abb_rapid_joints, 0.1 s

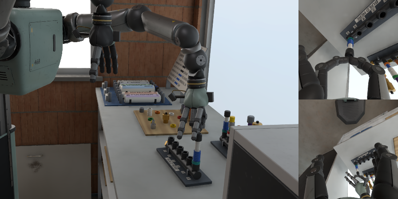R joints 141 25 -103 126 -68 43 104, 361 -67 360, 0 0 -100, 0 100 0, 126, tips 0 -75 145, 23 74 147, 0 74 147, -23 74 147. L joints 103 0 -112 56 -70 20 43, 674 -9 179, 13 -9 -99, 29 96 -5, 0, tips 0 10 130, 23 -102 129, 0 -5 131, -23 -102 129. Torso joints 799. Base. Camera 711 -1074 573, -18 95 -27, 98 20 4
T_ROB_R: MoveAbsJ [141.5,25.1,-102.7,126.5,-68.5,42.8,104.5], vmax, fine, tool0;
T_ROB_R: g_MoveTo 126.1;
T_ROB_R: Set_thumb [0.0,-75.3,145.1];
T_ROB_R: Set_index [23.0,73.6,146.7];
T_ROB_R: Set_middle [0.0,73.6,146.7];
T_ROB_R: Set_ring [-23.0,73.6,146.7];
T_ROB_L: MoveAbsJ [103.0,-0.4,-112.4,55.6,-69.6,19.9,42.6], vmax, fine, tool0;
T_ROB_L: g_MoveTo 0.0;
T_ROB_L: Set_thumb [0.0,9.6,129.6];
T_ROB_L: Set_index [23.0,-102.4,129.2];
T_ROB_L: Set_middle [0.0,-5.3,131.1];
T_ROB_L: Set_ring [-23.0,-102.3,129.2];
Set_torso [799.4];
Set_base [0.0,0.0,0.0];

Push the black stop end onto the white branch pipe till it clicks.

T_ROB_L: MoveAbsJ [102.1,-0.5,-112.6,55.3,-69.0,19.4,42.5], vmax, fine, tool0;
T_ROB_L: Set_thumb [0.0,8.1,127.4];
T_ROB_L: Set_index [23.0,-99.4,131.7];
T_ROB_L: Set_middle [0.0,-0.3,128.2];
T_ROB_L: Set_ring [-23.0,-100.2,131.2];
Set_base [0.0,-0.1,0.0];
